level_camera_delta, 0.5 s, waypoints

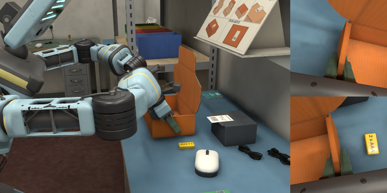R 95 439 932, 53 85 9, 17 0 -99, 9. L 62 439 1155, 52 85 8, 16 -1 -99, 9. Base. Camera 474, -1 32 95, 100 3 0

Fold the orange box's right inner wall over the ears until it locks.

R511499497502500500517 L510501494499501499517 B500500500
